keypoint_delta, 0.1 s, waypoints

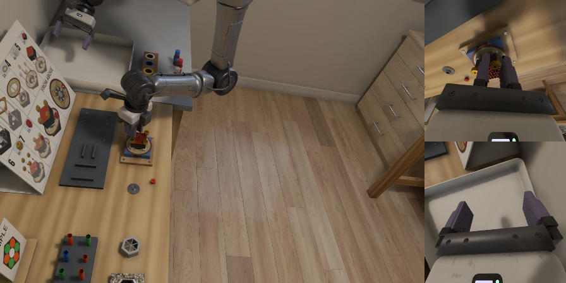R -345 729 1085, -25 68 -69, -97 -19 15, 94. L -65 779 743, 0 100 1, 51 -1 86, 22. Base. Camera 1657, 17 71 68, 97 -23 0

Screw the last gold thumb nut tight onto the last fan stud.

R500500500 L500500500486500500513500498 B500500500
